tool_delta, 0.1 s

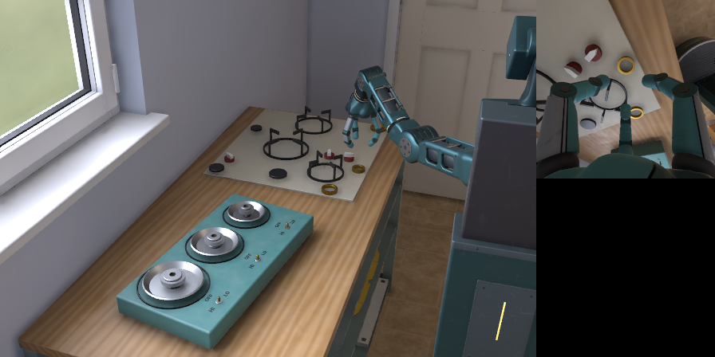R 280 884 1801, 0 100 0, 16 0 -99, 54, tips 0 -35 152, 31 18 153, -31 18 153. Base. Camera 1004, 0 49 87, 100 1 0

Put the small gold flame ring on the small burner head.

R500500500500500500501t500500500i500500500m500501500 B500500500
